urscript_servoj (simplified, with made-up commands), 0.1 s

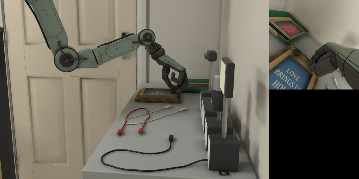R joints 25 13 97 -7 -73 12, 608 -253 51, 0 0 -100, 80 -61 0, 0, tips 35 55 142, 31 69 148, 9 75 149, -14 51 68. Torso joints 675. Base. Camera -399 -1311 373, 58 78 -22, 80 -60 -1
servoj([0.4380, 0.2194, 1.6990, -0.1302, -1.2813, 0.2098])
rq_move(255)
set_thumb([0.035, 0.055, 0.142])
set_index([0.031, 0.069, 0.148])
set_middle([0.009, 0.075, 0.149])
set_ring([-0.014, 0.051, 0.068])
set_torso([0.675])
set_base([0.000, 0.000, 0.0000])

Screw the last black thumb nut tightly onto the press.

servoj([0.4413, 0.2142, 1.7125, -0.1313, -1.2960, 0.2103])
rq_move(211)
set_thumb([0.018, 0.035, 0.148])
set_index([0.032, 0.072, 0.150])
set_middle([0.010, 0.078, 0.150])
set_ring([-0.013, 0.051, 0.068])
